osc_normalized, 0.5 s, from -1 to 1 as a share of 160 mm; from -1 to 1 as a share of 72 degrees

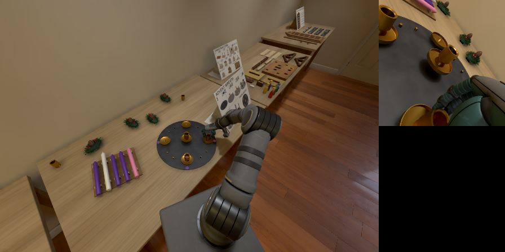R 479 -184 63, 0 1 -100, 66 75 1, 23, tips 14 20 104, 19 55 105, 4 57 105. Base. Head -22 48. Camera 12 128 764, 62 -25 -74, -37 -93 0

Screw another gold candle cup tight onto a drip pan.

[-0.007, 0.002, -0.005, 0.000, 0.008, -0.779, 0.80, 0.000, 0.000, 0.000, -0.005, -0.008, -0.001, 0.000, 0.000, 0.000, 0.000, 0.000, 0.000, 0.000, 0.000]
